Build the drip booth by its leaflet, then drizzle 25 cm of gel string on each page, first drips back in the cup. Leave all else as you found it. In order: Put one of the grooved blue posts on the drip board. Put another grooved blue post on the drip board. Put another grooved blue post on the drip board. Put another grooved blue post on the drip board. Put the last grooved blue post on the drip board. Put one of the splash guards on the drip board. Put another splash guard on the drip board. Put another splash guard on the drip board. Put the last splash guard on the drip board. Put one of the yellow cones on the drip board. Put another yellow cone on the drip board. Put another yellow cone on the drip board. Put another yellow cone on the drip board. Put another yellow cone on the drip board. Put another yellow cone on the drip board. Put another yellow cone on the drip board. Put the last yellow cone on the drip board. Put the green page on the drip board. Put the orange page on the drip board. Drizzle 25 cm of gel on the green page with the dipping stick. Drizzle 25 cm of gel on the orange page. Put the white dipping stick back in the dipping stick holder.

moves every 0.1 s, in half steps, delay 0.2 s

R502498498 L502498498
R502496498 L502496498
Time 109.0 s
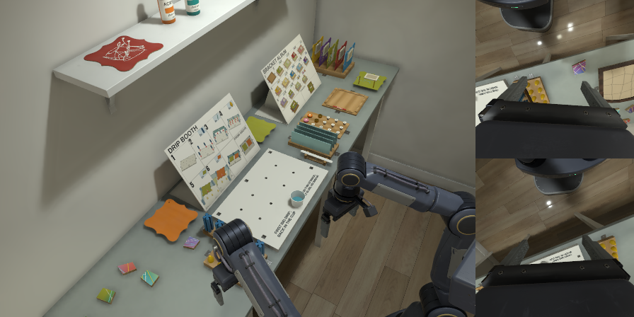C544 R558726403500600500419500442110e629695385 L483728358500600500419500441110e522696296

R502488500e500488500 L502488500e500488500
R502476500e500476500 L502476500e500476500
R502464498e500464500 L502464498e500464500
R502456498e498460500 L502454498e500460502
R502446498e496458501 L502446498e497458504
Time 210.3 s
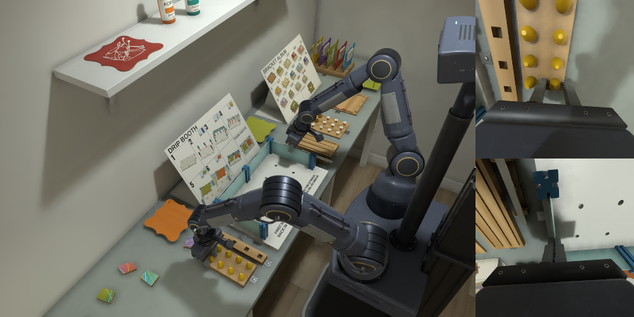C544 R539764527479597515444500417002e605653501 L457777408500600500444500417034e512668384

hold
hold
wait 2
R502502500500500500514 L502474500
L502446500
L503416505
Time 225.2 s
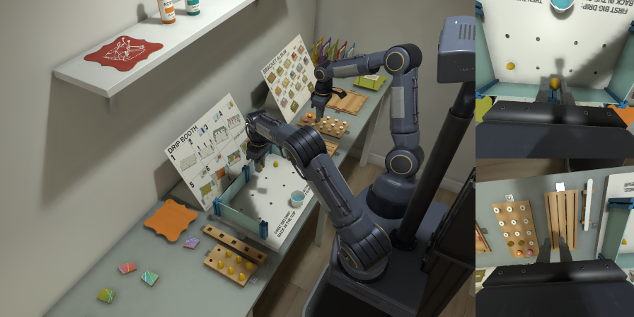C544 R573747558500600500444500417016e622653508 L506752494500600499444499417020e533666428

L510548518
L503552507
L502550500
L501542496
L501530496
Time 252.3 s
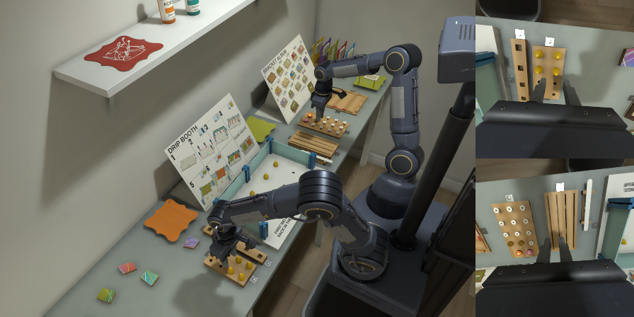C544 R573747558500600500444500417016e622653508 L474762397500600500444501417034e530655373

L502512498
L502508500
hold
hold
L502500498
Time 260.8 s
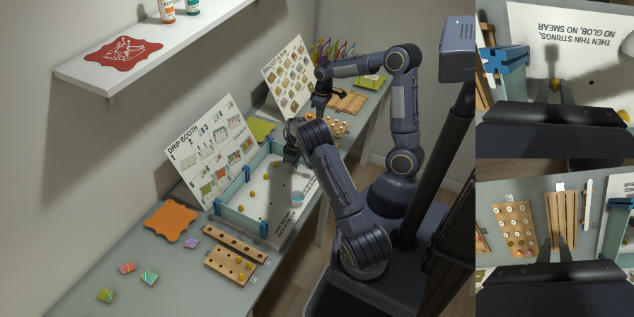C544 R573747558500600500444499417016e622653508 L539774507499600500444500417020e542673442

L503482494
L503474496
L502480498
hold
hold
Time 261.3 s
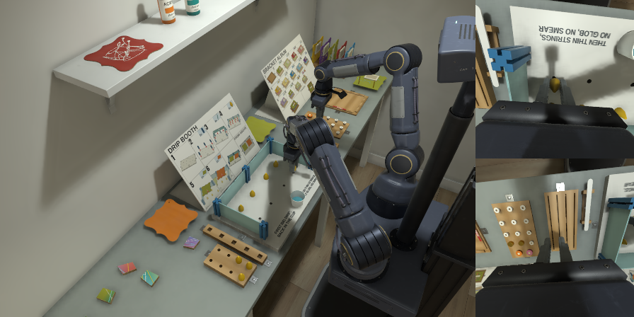C544 R573747558500600500444499417016e622652508 L540771507499600500444500417020e542671440

hold
hold
L500506500507500505500
L500514500513500510500
L500514500511500510500
L500510498
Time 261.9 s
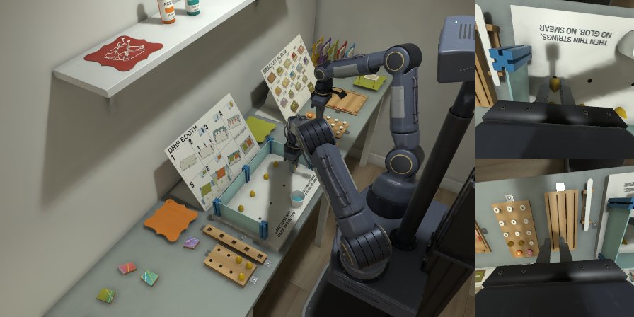C544 R573747558500600500444499417016e622652508 L539772507496600504444501417020e543670440

L500512498
L500514498
L500516498
L500516498
L500512498
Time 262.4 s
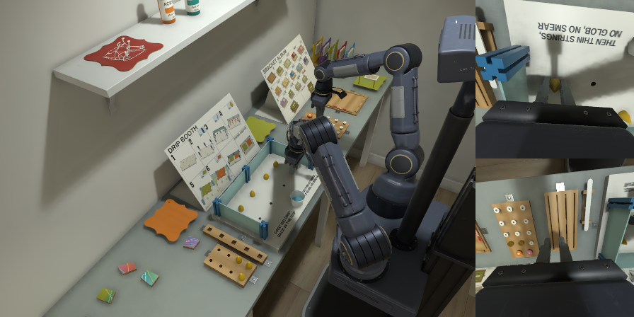C544 R573747558500600500444499417016e622652508 L540776507494600506444502417020e544670441

hold
hold
L500504498500500500514
hold
hold
hold
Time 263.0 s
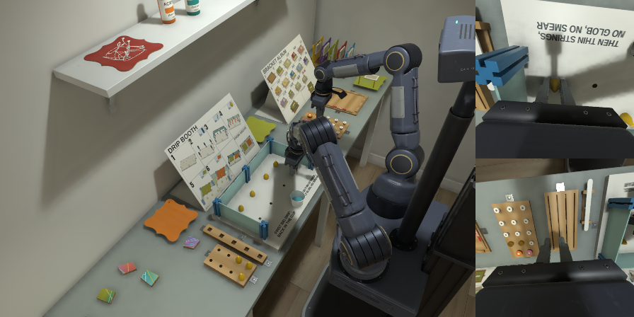C544 R573747558500600500444499417016e622652508 L540777507494600506444501417020e544671441

hold
hold
L497490493
L497468493
L501434496
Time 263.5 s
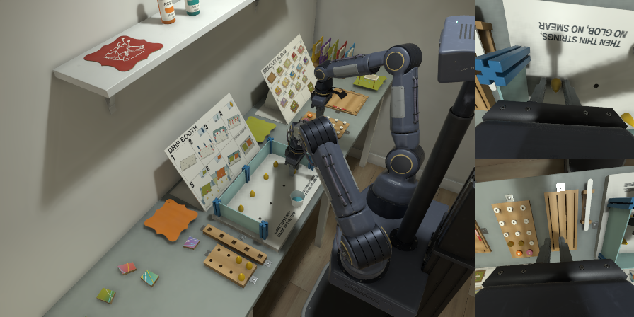C544 R573747558500600500444499417016e622652508 L540777508494600506444501417034e544671441

L502404498
L496396487
L484408469
L468436443498500498500
L453470417
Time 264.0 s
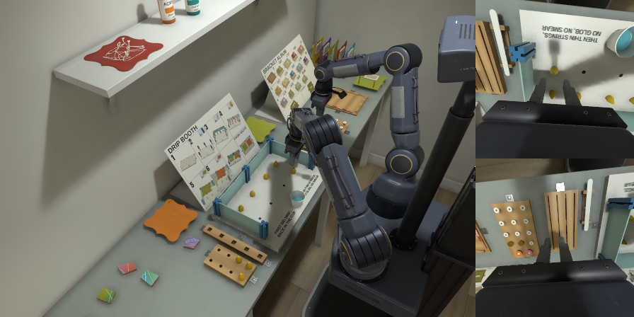C544 R573747558500600499444499417016e622652508 L538755505494600506444502417034e545662431

L446494401
L444502397498502498500
L444502397
L442500397496500497500
L442500397
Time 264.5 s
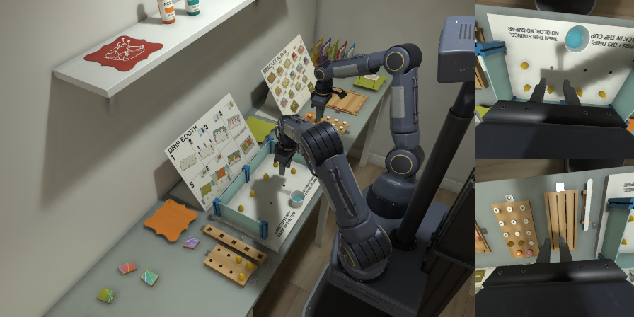C544 R573747558500600499444499417016e622652508 L524752481496600505443502418034e539654411

L442500397
L442502397498500500500
L442502397
L444502399496500497500
L444500399
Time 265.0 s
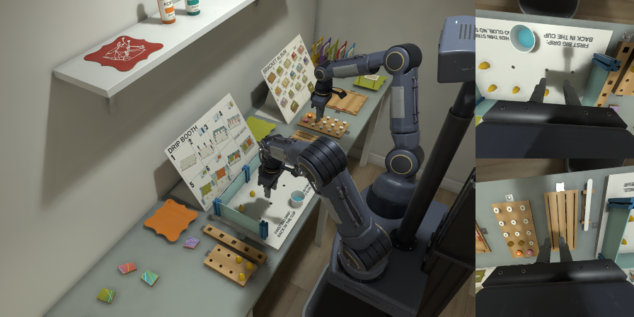C544 R573747558500600499444499417016e622652508 L509753455497600504444501417034e537651392

L442500397
L442500397498500500500
L444502397496500497500
L444500399
L445504403
